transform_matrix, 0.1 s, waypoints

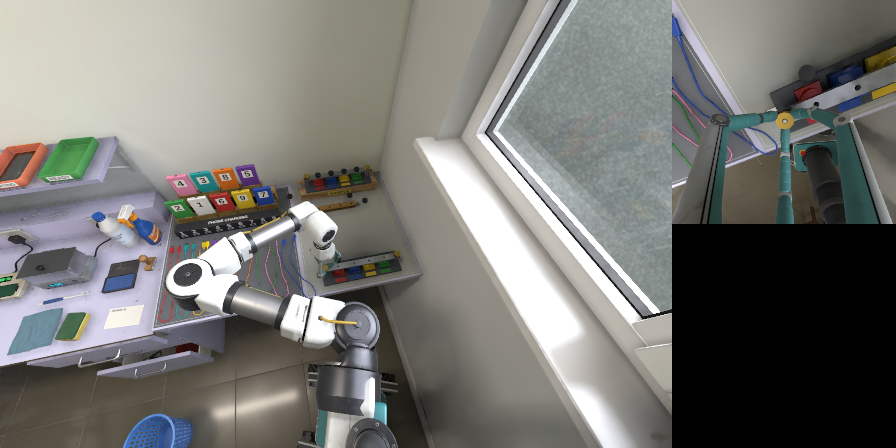R 170 -484 65, 0 0 -100, -81 58 0, 20, tips 0 -16 199, 17 7 200, -12 9 199. Base. Head -84 56. Camera 84 -77 996, 6 -55 -83, -99 -11 0
matrix: -0.585 -0.811 0.000 0.170 -0.811 0.585 -0.003 -0.484 0.002 -0.002 -1.000 0.065; gripper: 0.020; thumb: 0.000 -0.016 0.199; index: 0.017 0.007 0.200; middle: -0.012 0.009 0.199
base: 0.000 0.000 0.000
head: -1.463 0.978

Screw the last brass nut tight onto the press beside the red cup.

matrix: -0.642 -0.767 -0.001 0.168 -0.767 0.642 -0.001 -0.486 0.002 0.000 -1.000 0.066; thumb: 0.001 0.009 0.189; index: -0.021 -0.007 0.183; middle: 0.014 -0.012 0.184
head: -1.447 0.977
